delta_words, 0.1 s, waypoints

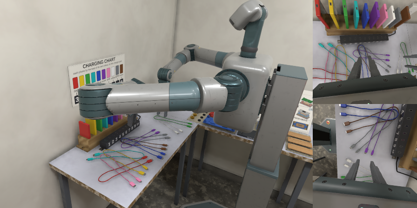R 71 604 1194, 1 100 0, -84 1 54, 42. L -101 566 1001, -11 91 39, 48 -29 83, 26. Base. Camera 733, 2 41 91, 100 -6 0

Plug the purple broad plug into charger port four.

R left 11 down 71 near 16 cw 13 tipleft 1 L right 1 down 3 tipaway 0 B500500499
